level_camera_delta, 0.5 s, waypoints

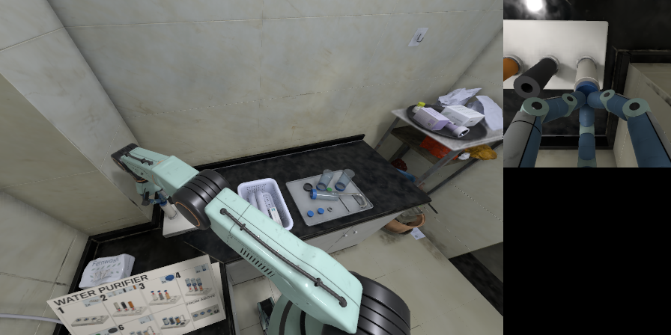R -396 631 391, -1 100 1, -97 -1 24, 4, tips 0 -11 145, 8 4 145, -8 4 145. Base. Head -16 48. Camera 827, 0 74 67, 100 0 0

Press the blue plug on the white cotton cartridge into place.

R500510500500500500504t500499501i502502502m498502502 B500500500
